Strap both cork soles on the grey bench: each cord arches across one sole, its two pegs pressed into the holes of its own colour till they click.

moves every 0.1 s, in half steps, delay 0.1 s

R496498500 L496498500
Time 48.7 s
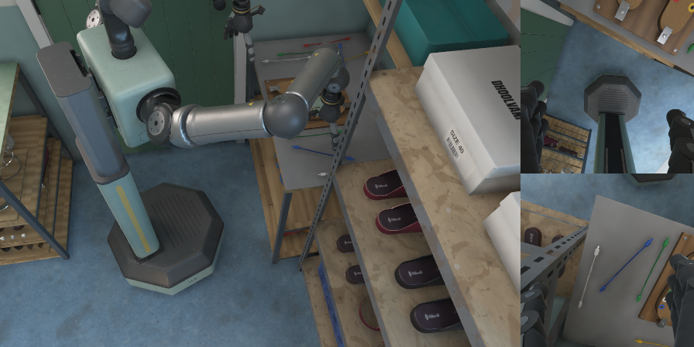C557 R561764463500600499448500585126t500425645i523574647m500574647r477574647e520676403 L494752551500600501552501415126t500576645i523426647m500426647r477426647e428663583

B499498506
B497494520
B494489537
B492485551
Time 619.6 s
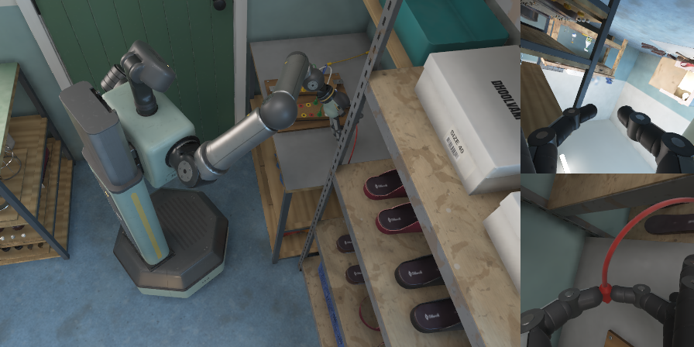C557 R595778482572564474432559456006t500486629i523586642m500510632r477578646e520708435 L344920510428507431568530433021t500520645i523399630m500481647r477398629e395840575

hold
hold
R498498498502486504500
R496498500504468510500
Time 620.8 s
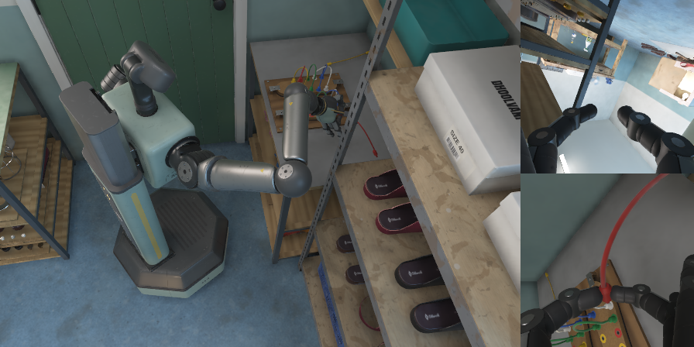C557 R581781500565562544493563423006t500486629i523586642m500510632r477578646e532736394 L344919510428507430568530433021t500520645i523399630m500481647r477398629e395840575

R448548582483468465500t500524481m500464462
R459570580472484463500
R473584573465496464500m500466464
R481588563465500466500t500521484i500501500m500469470r500498501e506464680
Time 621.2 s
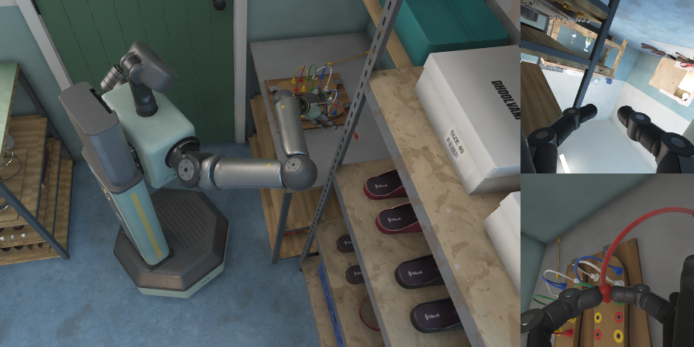C557 R571793517570552549524548416006t500486630i523586642m500510631r477578646e537731417 L344919510428507430568530433021t500520645i523399630m500481647r477398629e395840575

R488576546467500469500t500518488i500498501m500472476r500496502
R491560530471500473500t500514491i500499501m500476481
R493542516481500481500t500513491i500499501m500477482r500499500e482498601
R496530508489500487500t500512492m500479484r500501499e485498567
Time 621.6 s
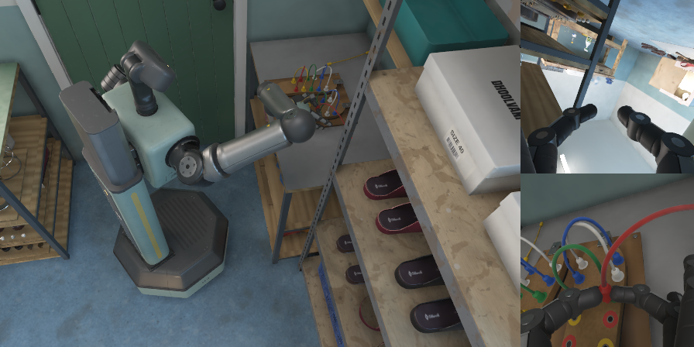C557 R569808526580546538532522408006t500486630i523586642m500510632r477574647e534728447 L344920510428507431568530433021t500520645i523399630m500481647r477398629e395840575

R496514500i500502499
R498504498i500503498r500502499
hold
hold
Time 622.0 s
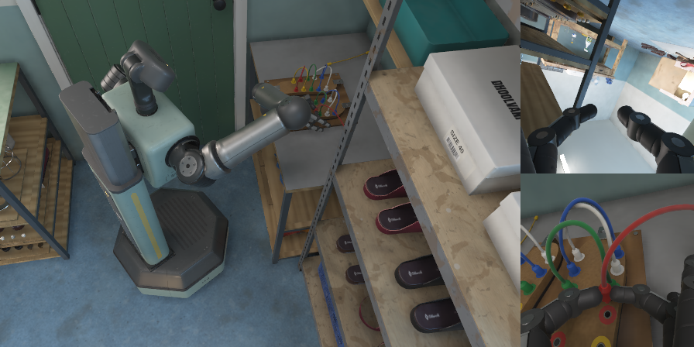C557 R569811527582544537532517407006t500486630i523586642m500510632r477576646e533729451 L344920510428507430568530433021t500520645i523399630m500481647r477398629e395840575

hold
hold
R500498498
R500498496
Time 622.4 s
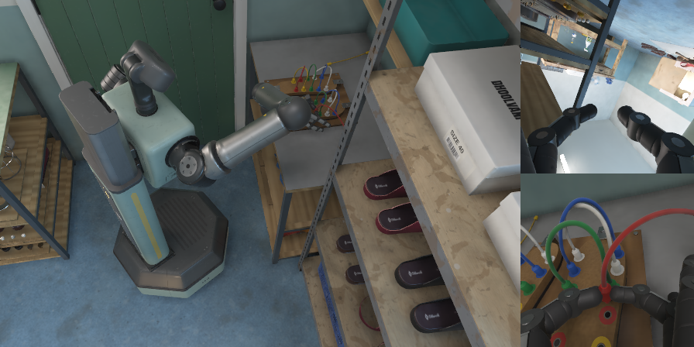C557 R569811527582544537532517407006t500486630i523586642m500510632r477576646e533729451 L344920510428507430568530433021t500520645i523399630m500481647r477398629e395840575

Ri500503498r500502499
hold
hold
hold
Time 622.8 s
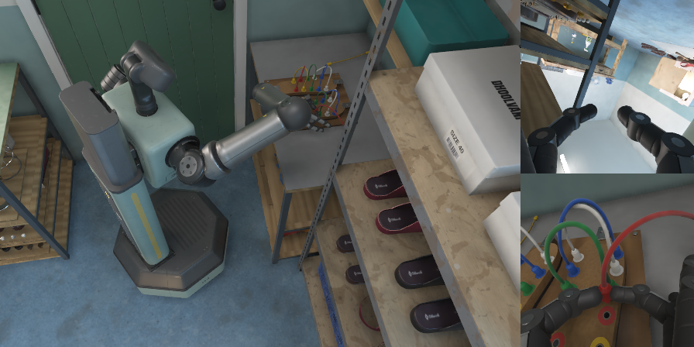C557 R569811526582544537532517407006t500486630i523586642m500510632r477577645e534729451 L344920510428507430568530433021t500520645i523399630m500481647r477398629e395840575

hold
hold
hold
hold
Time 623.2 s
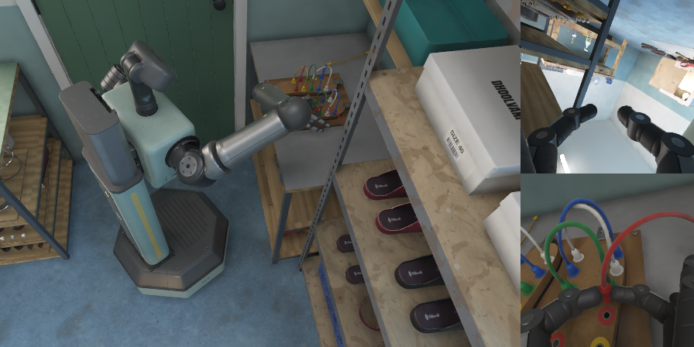C557 R569811526582544537532517407006t500486630i523586642m500510632r477578645e534729451 L344920510428507431568530433021t500520645i523399630m500481647r477398629e395840575

hold
hold
hold
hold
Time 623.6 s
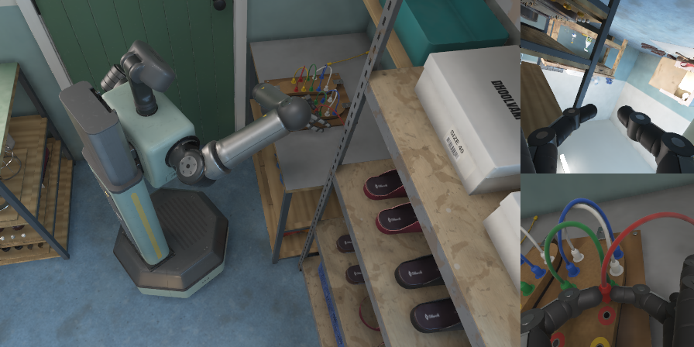C557 R569811526582544537532517407006t500486630i523586642m500510632r477578645e534729451 L344920510428507430568530433021t500520645i523399630m500481647r477398629e395840575

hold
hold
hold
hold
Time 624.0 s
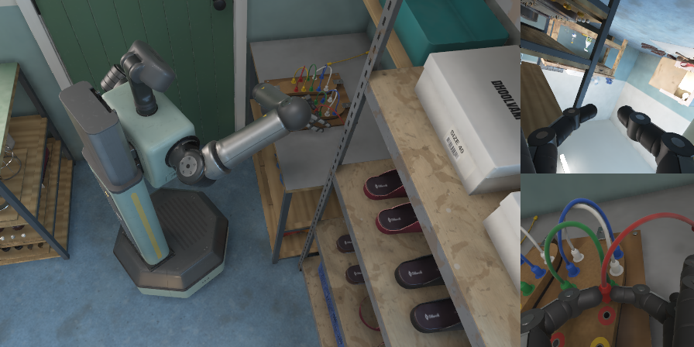C557 R569811526582544537532517407006t500486630i523586642m500510632r477578645e534729451 L344920510428507430568530433021t500520645i523399630m500481647r477398629e395840575

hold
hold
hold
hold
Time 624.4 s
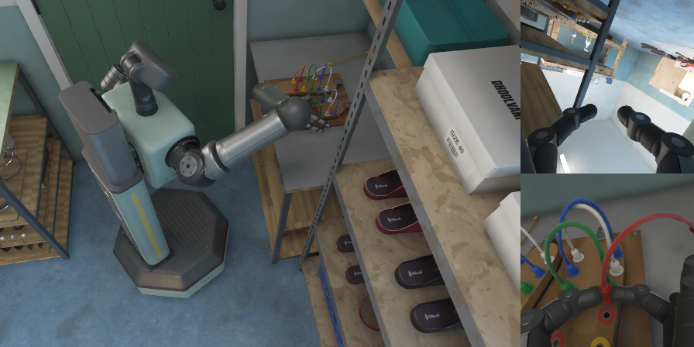C557 R569811526582544537532517407006t500486630i523586642m500510632r477578645e534729451 L344920510428507430568530433021t500520645i523399630m500481647r477398629e395840575

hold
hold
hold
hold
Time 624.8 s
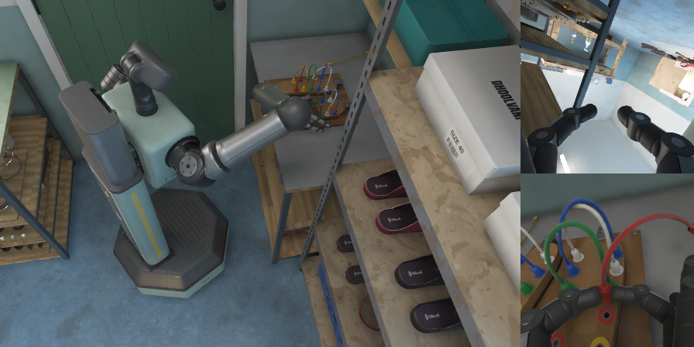C557 R569811526582544537532517407006t500486630i523586642m500510632r477578645e534729451 L344920510428507430568530433021t500520645i523399630m500481647r477398629e395840575

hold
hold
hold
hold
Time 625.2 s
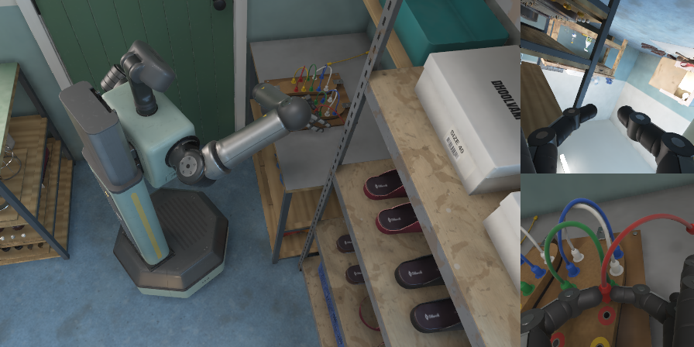C557 R569811526582544537532517407006t500486630i523586642m500510632r477578645e534729451 L344920510428507430568530433021t500520645i523399630m500481647r477398629e395840575

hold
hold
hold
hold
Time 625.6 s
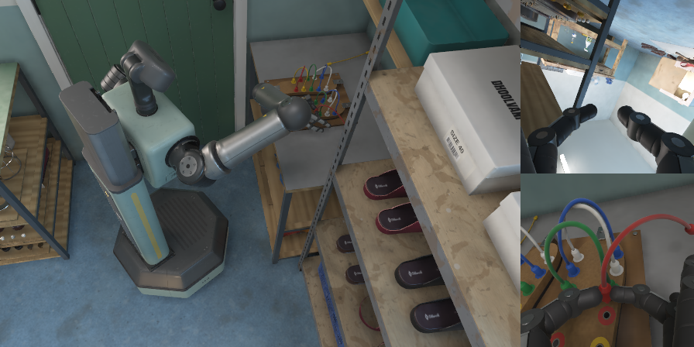C557 R569811526582544537532517407006t500486630i523586642m500510632r477578645e534729451 L344920510428507430568530433021t500520645i523399630m500481647r477398629e395840575

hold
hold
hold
R498500500498500498500m500480485
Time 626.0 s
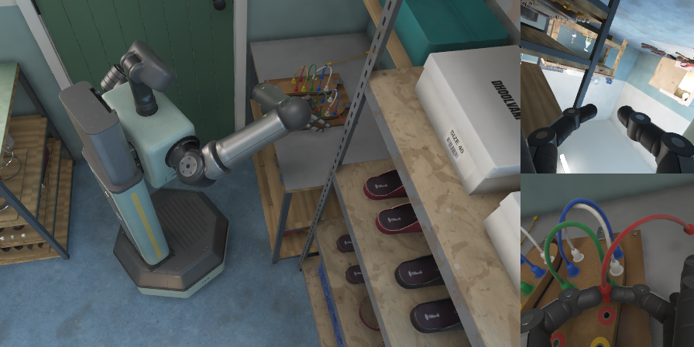C557 R569811526582544537532517407006t500486630i523586642m500510632r477578645e534729451 L344920510428507430568530433021t500520645i523399630m500481647r477398629e395840575

R494502500494500492500
R488504501493502488500t500511493m500481486e480496553
R486504503491502488500e469490563
R488502503491502488500m500482486e465488561
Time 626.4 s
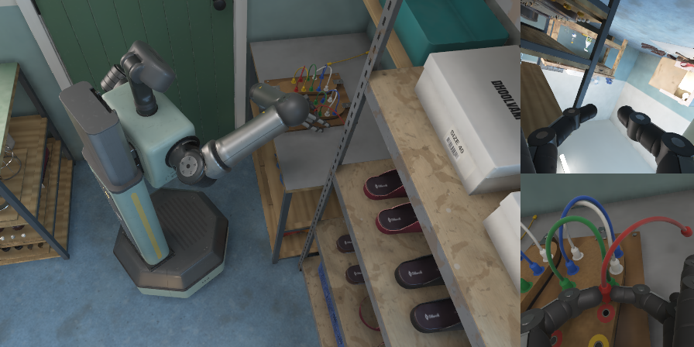C557 R568812527585541535533511406006t500486630i523587642m500510632r477578645e530728460 L344920510428507431568530433021t500520645i523399630m500481647r477398629e395840575

R488502499491502488500e463490560
R490504500492500490500e464494554
R494506500496500494500e472496537
R498508500e483498523
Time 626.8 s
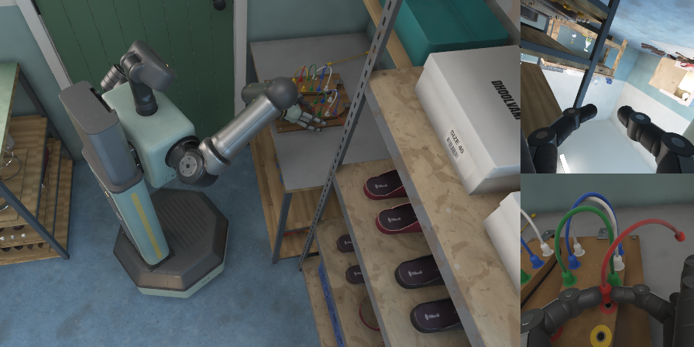C557 R566813527588536532533503406006t500486630i523587642m500510632r477578645e522726471 L344920510428507430568530433021t500520645i523399630m500481647r477398629e395840575

R498508498e487498517
R500508496e487498515
R498510498e485498515
R498512498t500512493m500480485e487500513
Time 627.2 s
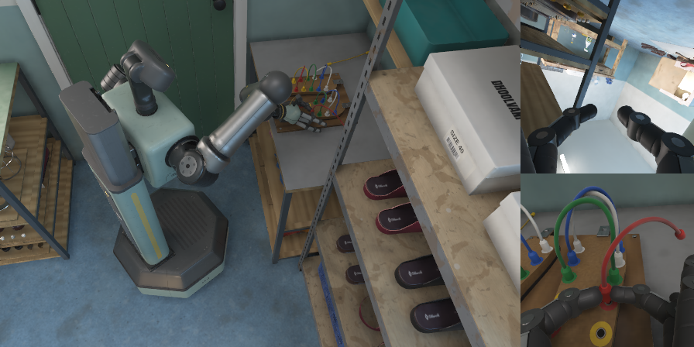C557 R566815527588535532533503406006t500486629i523587642m500510631r477578645e519724474 L344920510428507430568530433021t500520645i523399630m500481647r477398629e395840574

R498510500t500514491m500477482
R498508500t500516489m500475480
Rt500519486m500473477
Rt500521484m500471475
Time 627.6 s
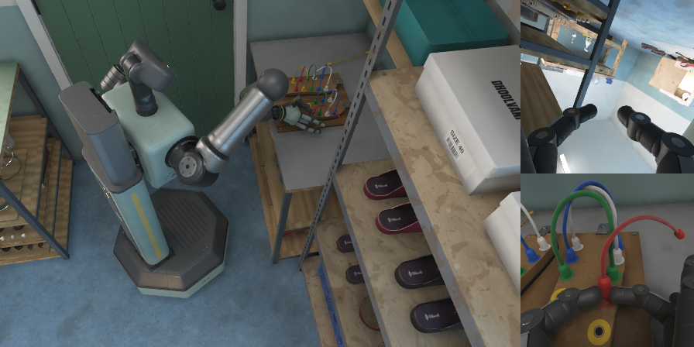C557 R566816527588535531533502406006t500486631i523587642m500509630r477578645e518725475 L344920510428507431568530433021t500520645i523399630m500481647r477398629e395840575

Rt500521483m500474480
Rt500517488m500478485r500499500
Rt500518487m500476482
Rt500518487m500475479
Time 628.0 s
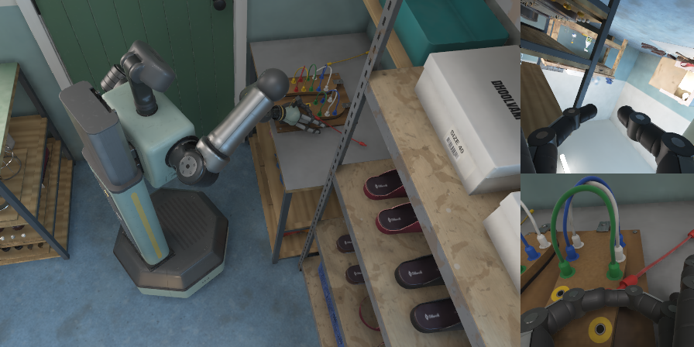C557 R566817527588536532533503406000t500491627i523587642m500503627r477577645e518725476 L344920510428507430568530433021t500520645i523399630m500481647r477398629e395840575

Rt500519486m500474478r500501500
Rr500501500
hold
Rt500516488i500499500m500476481r500495502
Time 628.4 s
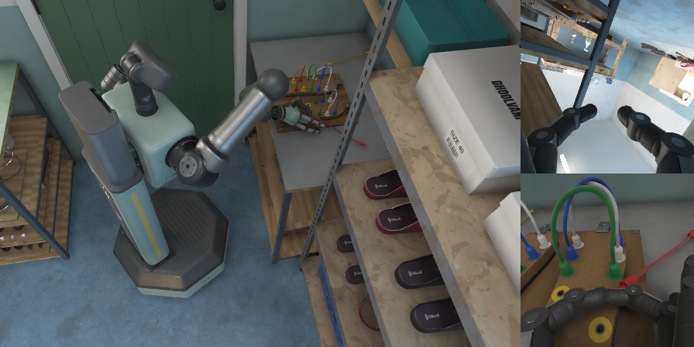C557 R566817527588536532533503406000t500492627i523587642m500503627r477578645e518725475 L344920510428507430568530433021t500520645i523399630m500481647r477398629e395840575

Rt500512491i500497502m500481486r500493503
Rt500509493i500496502m500486490r500493503
Rt500505496i500497501m500492495r500493503
Rt500501498i500498501m500498499r500493502
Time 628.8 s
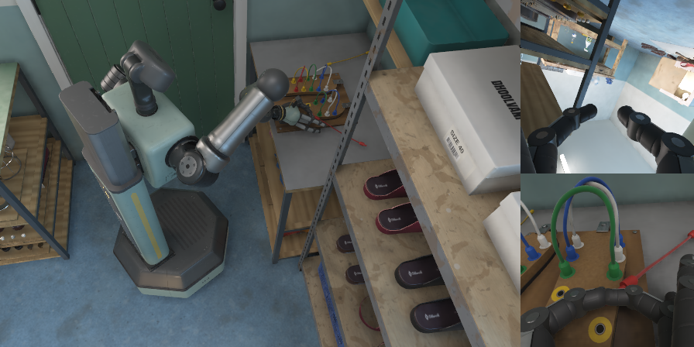C557 R566817527588536532533503406000t500491628i523582644m500503627r477572648e518725475 L344920510428507430568530433021t500520645i523399630m500481647r477398629e395840575

Rt500497500i500498501m500503502r500497501
Ri500502499m500504502r500508497
Ri500507496r500516494
Rt500500499i500509494m500501500r500518492
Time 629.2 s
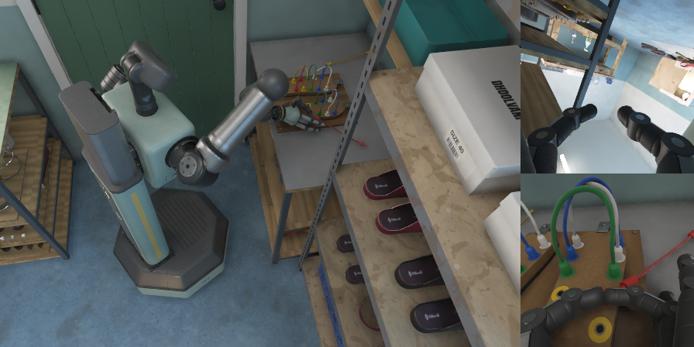C557 R566817527588536532533503406000t500488628i523581645m500505629r477571648e518725475 L344920510428507430568530433021t500520645i523399630m500481647r477398629e395840575

Rt500509494i500509494m500487491r500514493
Rt500517488i500505497m500476480r500507496
Rt500498502i500515489m500504503r500518487
Rt500499503m500504504r500516488
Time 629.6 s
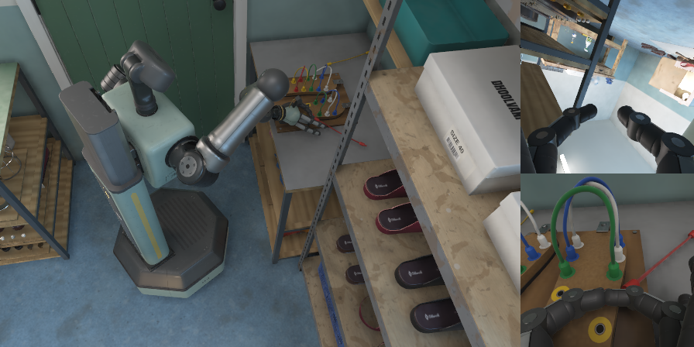C557 R566817527588536532533503406000t500491626i523591639m500503627r477587641e518725475 L344920510428507430568530433021t500520645i523399630m500481647r477398629e395840575

R498494496t500493503m500511504r500513490
R496472494502502502500t500491501m500512502r500506495
R494448490510504506500t500489500m500513500
R501430480525514515500t500491500m500510500
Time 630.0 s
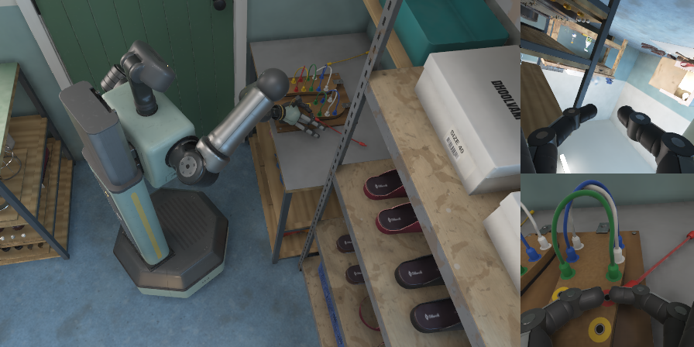C557 R565813527588536531532504405011t500485629i523602630m500514631r477602630e518721471 L344920510428507430568530433021t500520645i523399630m500481647r477398629e395840575

R511426474541524524500m500505500
R521434475553530530500
R523452477555532532500t500499500e520482417
R527458479557536532500
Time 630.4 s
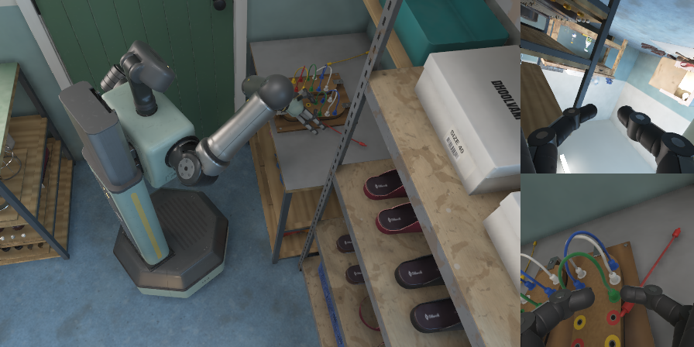C557 R568799522586543528510538408024t500478628i523602630m500520631r477603629e522714452 L344920510428507430568530433021t500520645i523399630m500481647r477398629e395840575

R527462479555538530500
R529468479555540528500t500501501m500499500
R529472481555542526500
R529474483555544526500
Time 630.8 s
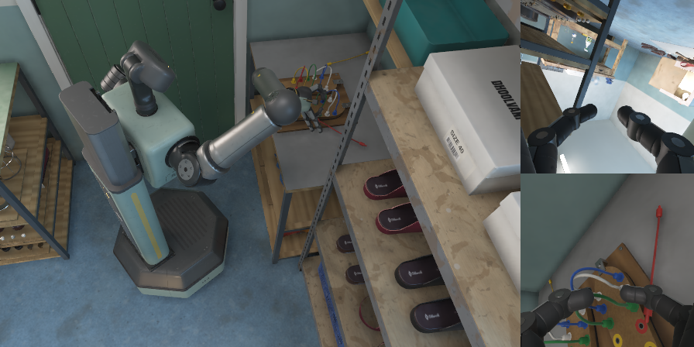C557 R574792518583552523474571434024t500478629i523602630m500520631r477603629e525714440 L344920510428507430568530433021t500520645i523399630m500481647r477398629e395840575

R531476483553544524500t500501500e511506472
R531478481553546522500e509506478
R531480481551548522500e511510482
R531484481551548520500e511514488
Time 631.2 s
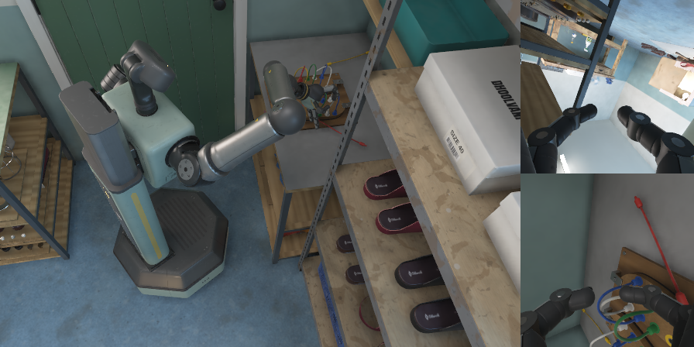C557 R581787514579559517445581480023t500479629i523602630m500519631r477603629e528716435 L344920510428507430568530433021t500520645i523399630m500481647r477398629e395840575

R531486483551550518500
R531488483551550518500
R531492481551552516500
R531496481549554514500e500498504
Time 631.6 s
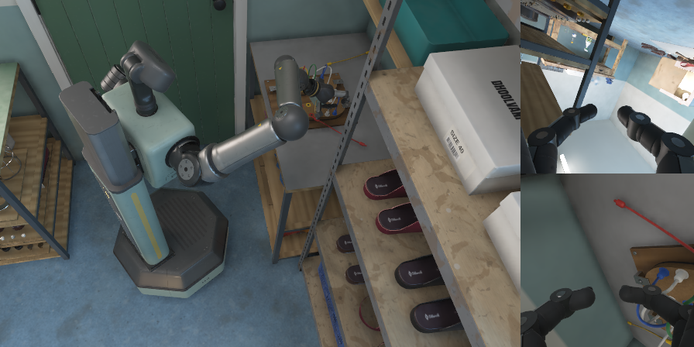C557 R588785511576564511436569533023t500479629i523602630m500519631r477603629e530719432 L344920510428507431568530433021t500520645i523399630m500481647r477398629e395840575

R533498481547554514500e496494508
R533500483547554514500e506508506
R535508479547556514500e514520507
R535516481543556514500e516522511
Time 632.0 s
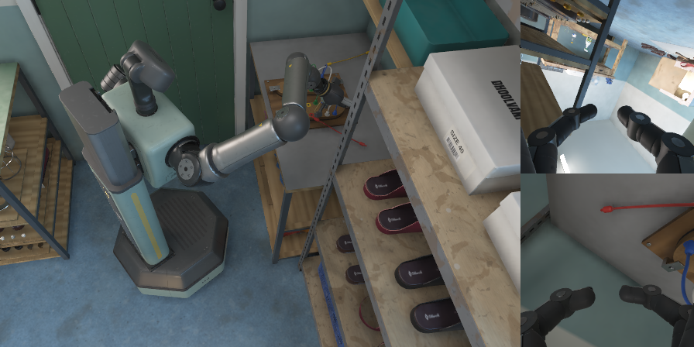C557 R596785507572569505454542578023t500479629i523602630m500519631r477603629e531720433 L344920510428507430568530433021t500520645i523399630m500481647r477398629e395840575

R535522481541558516500
R535530481541560516500
R535538479537558518500
R537550480533558519500
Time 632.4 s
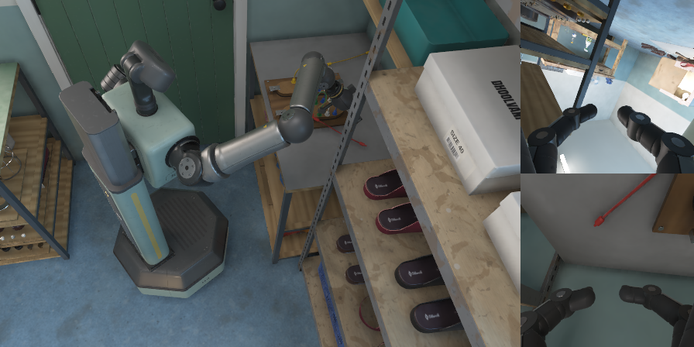C557 R603792503564577497491511599023t500479629i523602630m500519631r477603629e535727437 L344920510428507430568530433021t500520645i523399630m500481647r477398629e395840575

R539562480529560521500e514534543
R537572482523558521500e510534554
R533574485519552519500e512544555
R527574487513540515500
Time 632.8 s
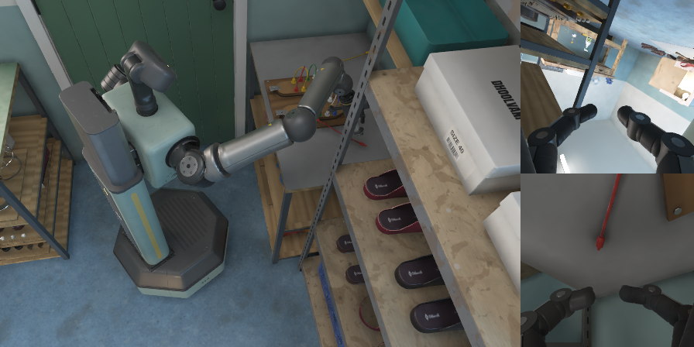C557 R612806499548587489534493594023t500479629i523602630m500519631r477603629e538735447 L344920510428507430568530433021t500520645i523399630m500481647r477398629e395840575

R518564489508526510500
R510548492504514506500
R504530496
R500512498
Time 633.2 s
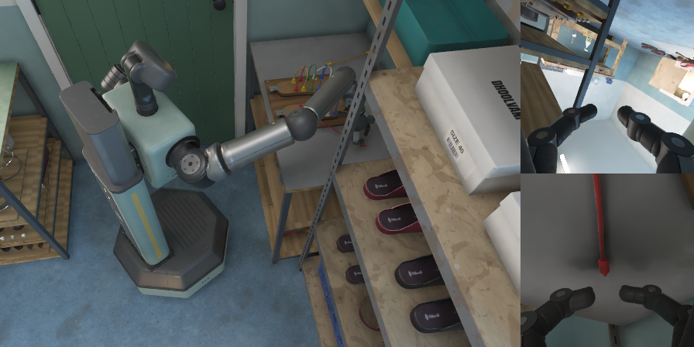C557 R615819497539591486551492586023t500479629i523602630m500519631r477603629e540743451 L344920510428507431568530433021t500520645i523399630m500481647r477398629e395840575

R498502498500500500500
hold
hold
hold
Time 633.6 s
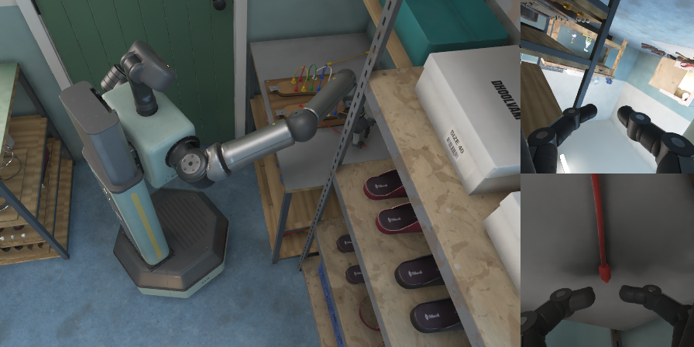C557 R615820497539591486551492586023t500479629i523602630m500519631r477603629e540743451 L344920510428507430568530433021t500520645i523399630m500481647r477398629e395840575

hold
hold
R498498500
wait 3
R498500500
R496504500500498500500
R496508500
R498510498500498500500
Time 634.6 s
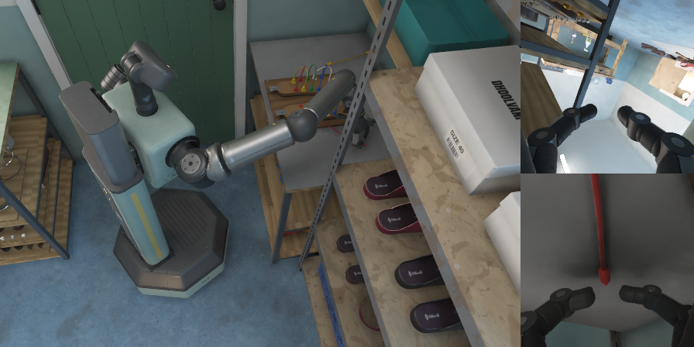C557 R615822497539591486550492586023t500479629i523602630m500519631r477603629e541744451 L344920510428507431568530433021t500520645i523399630m500481647r477398629e395840575

R498510498
R498510498
R498510498
R498510498
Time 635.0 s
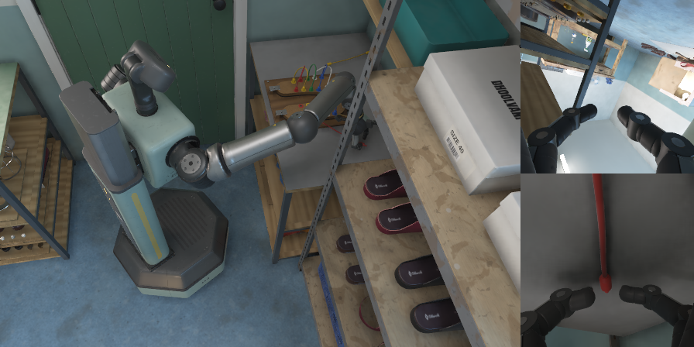C557 R615824497539591486550492586023t500479629i523602630m500519631r477603629e541745451 L344920510428507431568530433021t500520645i523399630m500481647r477398629e395840575

R498510498
R500510498
R500510500
R498508500
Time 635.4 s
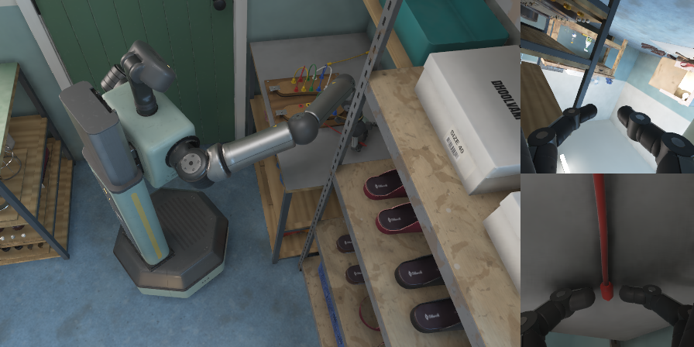C557 R615827497539591486550492586023t500479629i523602630m500519631r477603629e542746451 L344920510428507431568530433021t500520645i523399630m500481647r477398629e395840575

R498498498
hold
hold
R498498500
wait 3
Rt500503500m500496500
Rt500504500m500495500
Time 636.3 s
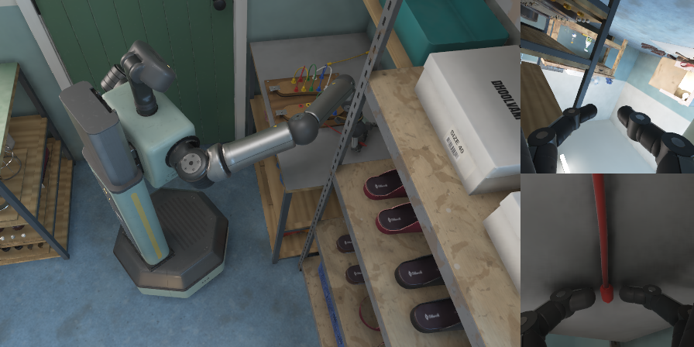C557 R615827497539591486550492586022t500479629i523602630m500519631r477603629e542746451 L344920510428507431568530433021t500520645i523399630m500481647r477398629e395840575

Rt500504500m500495500
Rt500504500m500495500
Rt500503500m500495500
Rt500503500m500495500
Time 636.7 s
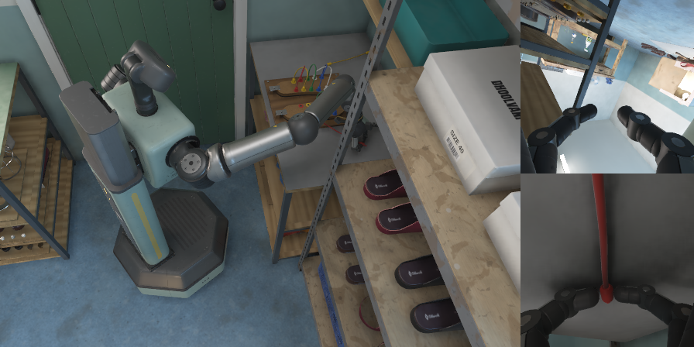C557 R615827497539591486550492586012t500484629i523602630m500513631r477603629e542746451 L344920510428507430568530433021t500520645i523399630m500481647r477398629e395840575

Rt500503500m500495500
Rt500499500m500499500
Rt500501499m500497498r500498502
Rt500502498i500496503m500495497r500494505
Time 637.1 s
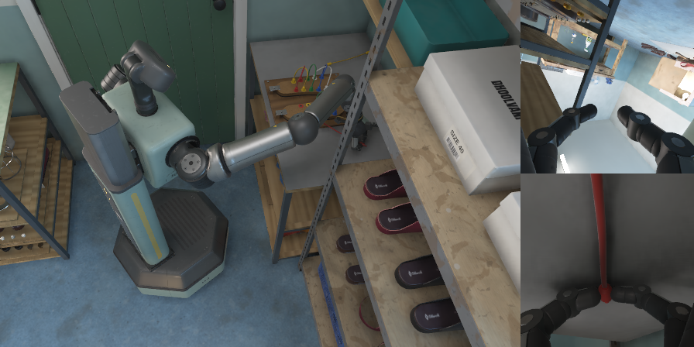C557 R615827497539591486550492586009t500484629i523602630m500511631r477603629e542746451 L344920510428507430568530433021t500520645i523399630m500481647r477398629e395840575

Ri500494505m500495497
R498500498t500504498i500493506m500495497r500494505
R498502498i500495504m500495498r500494505
Rr500494505
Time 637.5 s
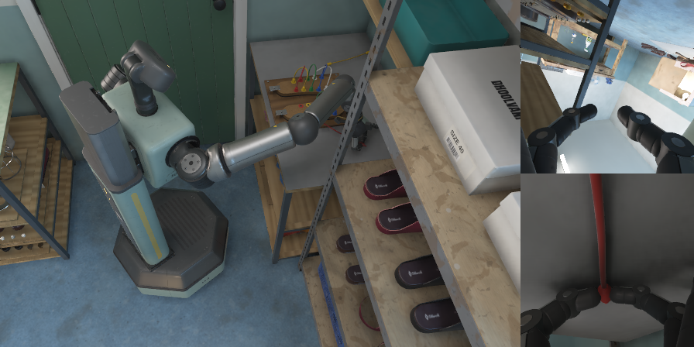C557 R615827497539591487550491586007t500485629i523596635m500510630r477596635e542746450 L344920510428507430568530433021t500520645i523399630m500481647r477398629e395840575

R498504498i500495503r500493505
Rr500497502
hold
Ri500493505r500499501
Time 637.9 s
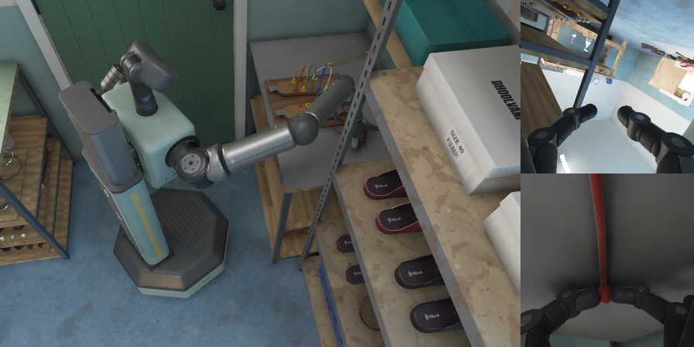C557 R615827497539591487550491586007t500485629i523595635m500510630r477591639e542746450 L344920510428507431568530433021t500520645i523399630m500481647r477398629e395840575

hold
Rt500510495m500485491r500499500
Rt500518488i500495504m500474479r500503498
R498488498498494500500t500524481i500494504m500466467r500502499
R496466498496484500500r500502499
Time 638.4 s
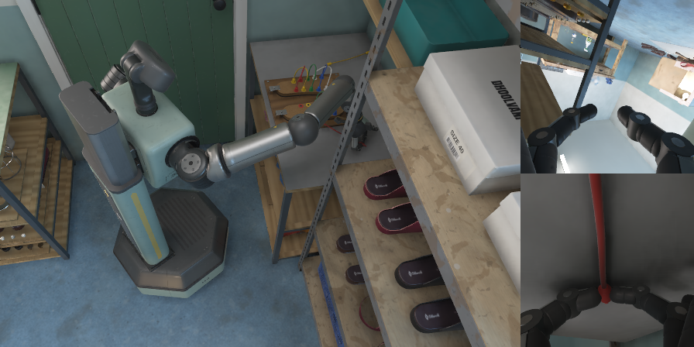C557 R615827497539591488549491587007t500485629i523595636m500510630r477589640e542746449 L344920510428507431568530433021t500520645i523399630m500481647r477398629e395840575

R494442498492466500500t500525480i500496503m500465466r500499500
R490426500488446499500t500522483i500494503m500468471r500497502
R488424499486434497500t500519486i500493504m500471476r500496502
R486434499486430495500i500496502m500471477e488456451
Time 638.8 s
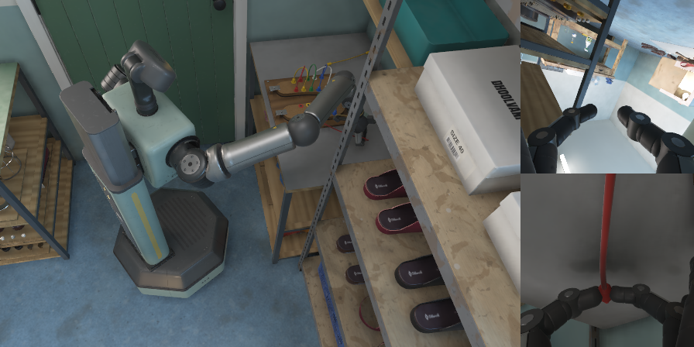C557 R614814497543590494520497598006t500486629i523587641m500510631r477587641e540737441 L344920510428507430568530433021t500520645i523399630m500481647r477398629e395840575

R486442501484428493500t500521484i500496502m500469473r500502499e486460451
R484448503482428491500t500523481i500496502m500467468e486468451
R482454503482430489500t500525479m500465464e494486450
R480456503481430485500i500497501e496494448
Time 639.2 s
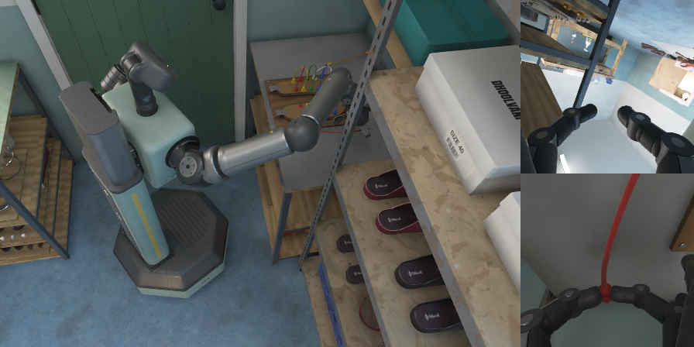C557 R611802498547588508467509594006t500486629i523582644m500510631r477586642e537730429 L344920510428507430568530433021t500520645i523399630m500481647r477398629e395840575

R478460503481430483500e496498448
R478462505479430479500t500524479i500498501m500464464r500502499e496504448
R476466507479430477500e494502452
R472470507477430475500e496506454
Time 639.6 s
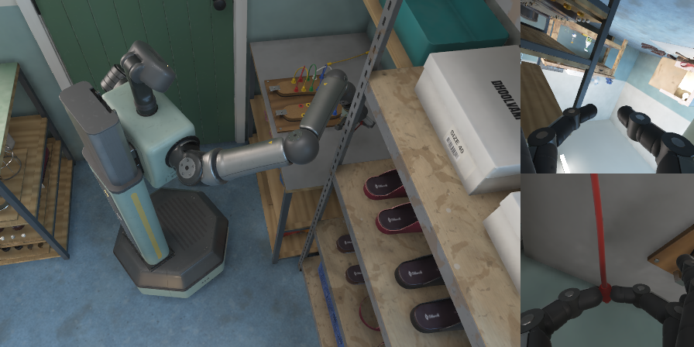C557 R607794500551583521428529562006t500486630i523579645m500510631r477588641e536730417 L344920510428507431568530433021t500520645i523399630m500481647r477398629e395840575

R470472507477434473500e498512456
R470476509477436471500e502520458
R466478511475436467500e502522460
R464482510475438465500
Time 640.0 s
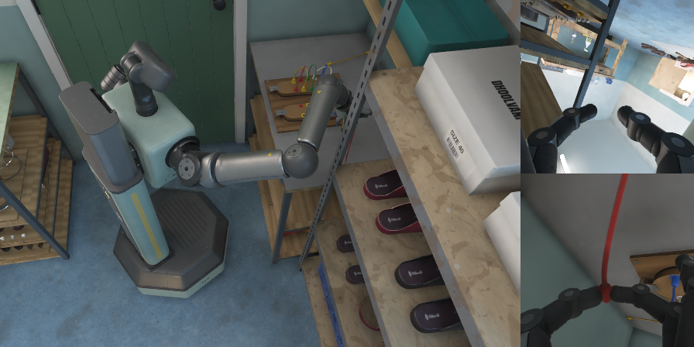C557 R602789502554578532416550521006t500486630i523579645m500510632r477589640e536732410 L344920510428507430568530433021t500520645i523399630m500481647r477398629e395840575

R461484512473440465500
R459484514474440461500
R459488514474444459500
R457490514472446457500
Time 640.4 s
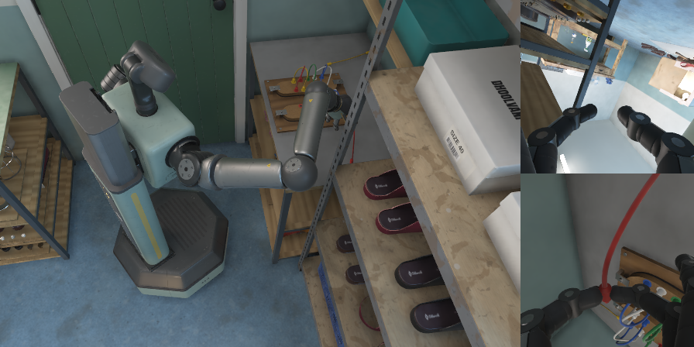C557 R594785505557570543434570473006t500486630i523578645m500510632r477589640e535735402 L344920510428507431568530433021t500520645i523399630m500481647r477398629e395840575

R455492516470448457500e493500484
R451496516468448453500e497508484
R451500518468452453500e502514490
R449504522466456451500
